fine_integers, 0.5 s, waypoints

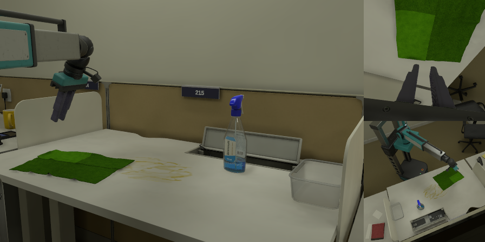R 825 -161 163, 24 36 -90, -83 56 0, 24. Camera -429 -334 372, 96 -21 -18, -21 -98 0
82527,-16110,16331,-12870,24113,2941,2383

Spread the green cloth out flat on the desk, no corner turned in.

86995,-9156,1993,-12735,24092,2486,2383
